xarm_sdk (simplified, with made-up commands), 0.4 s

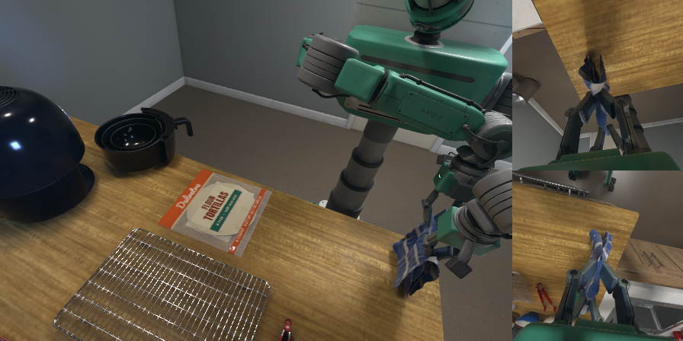R 420 144 161, 19 0 -98, -1 100 -1, 5. L 515 144 161, -18 -1 -98, 1 -100 0, 4. Base. Camera 931 -100 634, -67 -27 -69, -43 90 6
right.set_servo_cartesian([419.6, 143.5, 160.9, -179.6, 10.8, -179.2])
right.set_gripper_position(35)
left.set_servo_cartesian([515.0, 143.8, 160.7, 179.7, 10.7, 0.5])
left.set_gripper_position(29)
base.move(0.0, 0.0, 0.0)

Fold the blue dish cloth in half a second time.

right.set_servo_cartesian([419.9, 153.1, 161.8, -179.9, 11.0, -179.2])
right.set_gripper_position(0)
left.set_servo_cartesian([515.0, 154.5, 161.3, 180.0, 10.7, 0.5])
left.set_gripper_position(0)
base.move(-0.1, -0.1, 0.0)
